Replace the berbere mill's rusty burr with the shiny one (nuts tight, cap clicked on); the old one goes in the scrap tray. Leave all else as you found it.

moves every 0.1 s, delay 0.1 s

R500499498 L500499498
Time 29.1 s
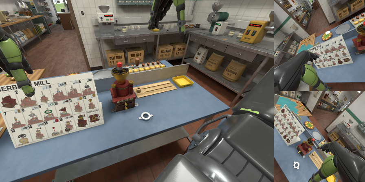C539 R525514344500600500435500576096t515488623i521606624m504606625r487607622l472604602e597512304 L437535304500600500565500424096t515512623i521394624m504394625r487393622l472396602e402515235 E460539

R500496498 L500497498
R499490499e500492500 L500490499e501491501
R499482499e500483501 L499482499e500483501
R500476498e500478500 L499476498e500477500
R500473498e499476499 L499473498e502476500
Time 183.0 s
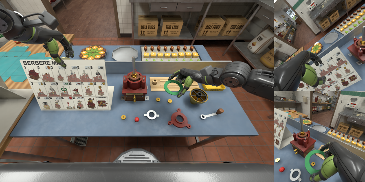C555 R550605327454588490476499597059t515497624i515597626m506545563r490543556l478542550e634555257 L435567336500600500500500400043t515482625i524425626m506425625r491460566l479461560e376536264 E500554

R523538470500506500500
R522538471500506499500
R519538472500505499500
R516538474500505500500
R512537479
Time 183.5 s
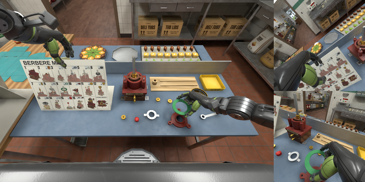C554 R562626312454588495487498599059t515497624i515597626m506545563r490543556l478542550e637553241 L435567336500600500500500400043t515482625i524425626m506425625r491460566l479461560e376536265 E500554

R507533487500501500500
R502525494
R500512498
R500503500500501499500
hold
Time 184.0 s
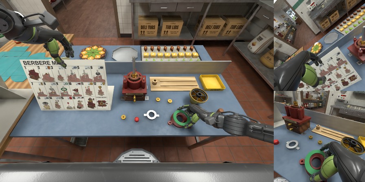C555 R565641306453588497490498599059t515497624i515597626m506545563r490543556l478542550e637556242 L435567336500600500500500400043t515482625i524425626m506425625r491460566l479461560e376536265 E500554

hold
R498505499
R498512499
R499514500
R500512500
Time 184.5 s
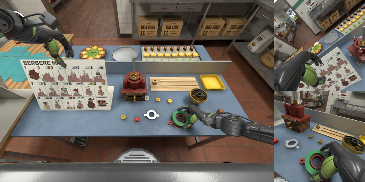C554 R565644306453588497491498600059t515497624i515597626m506545563r490543556l478542550e637558244 L435567336500600500500500400043t515482625i524425626m506425625r491460566l479461560e376536265 E500554

R500507499
Rt501512502i499487502
hold
hold
hold
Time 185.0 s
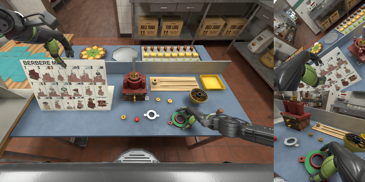C554 R565648307453588497491498600059t516497625i515597626m506545563r490543556l478542550e636560245 L435567336500600500500500400043t515482625i524425626m506425625r491460566l479461560e376536265 E500554

hold
hold
Re500503495
hold
Re499505496
Re500506493
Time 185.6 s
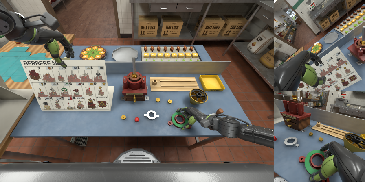C554 R565648306453588497491498600059t516497625i515597626m506545563r490543556l478542550e636562244 L435568336500600500500500400043t515482625i524425626m506425625r491460566l479461560e376536265 E500554

hold
Re500505493
hold
Re499506494
Re499508491
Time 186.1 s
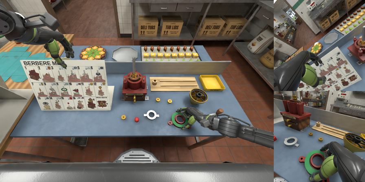C554 R565648307454589497491498600059t516496625i514597626m506545563r490543556l478542550e636564241 L435568336500600500500500400043t515482625i524425626m506425625r491460566l479461560e376536265 E500554

Rt499513501i501488501
Re498508493
Re498510490
Re498509490
Re497510490
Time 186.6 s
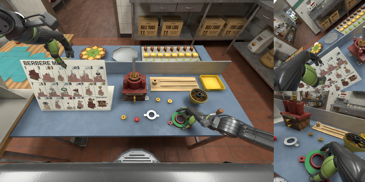C554 R565648306454588497491499600059t516497625i515597625m506545563r490543556l478542550e635568236 L435567336500600500500500400043t515482625i524425626m506425625r491460566l479461560e376536265 E500554

Re496512488
Re495514487
hold
hold
hold
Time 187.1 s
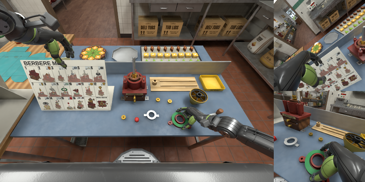C554 R565648306454589497490499600059t515497625i515597625m506545563r490543556l478542550e634574231 L435568336500600500500500400043t515482625i524425626m506425625r491460566l479461560e376536265 E500554

Rt499509501i501490501
Rt500503501i500497501
Rt500499500i500501500
Rt500497500i499503500
Rt500496499i500505499
R500499500t500492498i500508498m500499505r500498504l500498504
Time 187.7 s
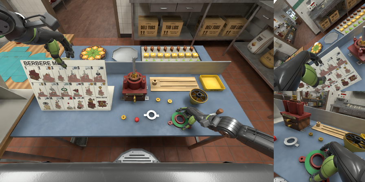C554 R565648306454589497490499600063t515494624i515600625m506545563r490543556l478542550e634574231 L435568336500600500500500400043t515482625i524425626m506425625r491460566l479461560e376536265 E500554

Rt500494499i500506499m500500506r500499504l500499503
Ri500503499m500500506r500498507l501498506
Rm500500506r500500504l501499502
Rm500499505r500500504l500500502
Rm500499504r500500502l500500502
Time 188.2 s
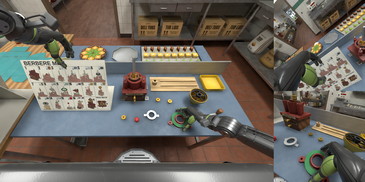C554 R565648307454589497490499600072t515487623i515604624m506544571r490541562l479540556e634574231 L435568336500600500500500400043t515482625i524425626m506425625r491460566l479461560e376536265 E500554

Ri500502499r500500502
R500498499m500500501
R500492499r500499501l500500502
R499485499r500499501
R499482499
R500483499r500500501l501500501
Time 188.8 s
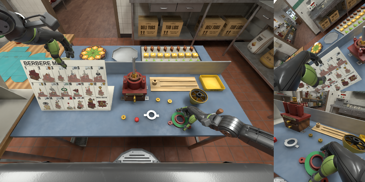C554 R565645306454589497490498600070t515487623i515602625m506544574r490540565l478540559e634571231 L435568336500600500500500400043t515482625i524425626m506425625r491460566l479461560e376536265 E500554

R500490499
hold
R499498500
hold
R500499499
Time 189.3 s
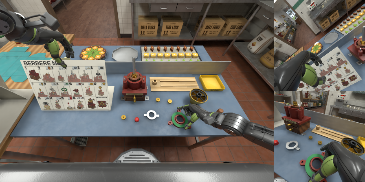C554 R565641307454589497490499600070t515488623i515602625m506544574r490540566l479540560e635567232 L435568336500600500500500400043t515482625i524425626m506425625r491460566l479461560e376536265 E500554

R498497502500501500500t500511501i500492500
R489488512500502500500t500515501i500489500
R479478521500502501500t500515499
R473473526500503501500t500512493i500489490
R470472527500504501500i500494493
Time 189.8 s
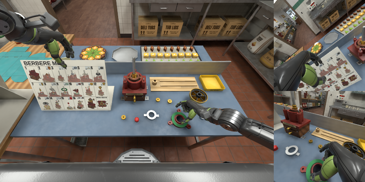C554 R560636312453588498493499600051t515502624i515591625m506544574r490540566l479540560e634574234 L435568336500600500500500400043t515482625i524425626m506425625r491460566l479461560e376536265 E500554

R469472527500504500500t500504494i500496492
R468473527500505500500t500503495i500499497
R468473527500505501500t500504499i501497500r500500499l500500499
R468474526500505501500t500501498i500499500r500499500l500499500
R467475525500505501500t500503499i500497499m500500499r500500499l500500499
